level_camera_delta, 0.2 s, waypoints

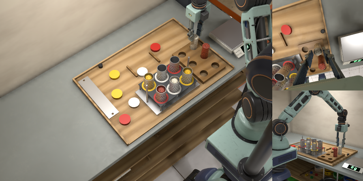R 222 1165 1101, 1 100 0, 79 0 61, 40. Base. Camera 1286, -4 83 56, 100 5 0

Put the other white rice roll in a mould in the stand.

R500493500500500500492 B500500500
